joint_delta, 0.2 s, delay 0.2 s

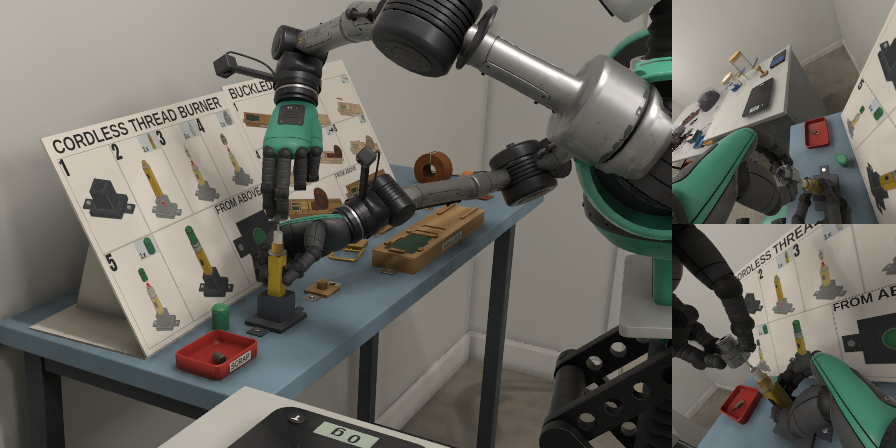R joints 54 28 -69 101 -158 30 -72, 523 132 66, 2 90 -44, 100 -3 -1, 14, tips 15 32 124, 25 62 126, 7 62 125, -10 43 56, -22 42 51. L joints 127 13 -123 77 109 -109 155, 521 139 170, 0 0 -100, 26 -97 0, 19, tips 15 -30 124, 24 -64 125, 6 -64 125, -10 -43 56, -22 -42 51. Torso joints 240. Camera 93 1262 530, 28 -91 -31, -95 -31 3

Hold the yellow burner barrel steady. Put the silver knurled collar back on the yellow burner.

R501502499502501500499486t502526490i497484494m498486494r500500500l501499501 L477480485462527503539485t501488497i499506498m500506498r500500500l501500501
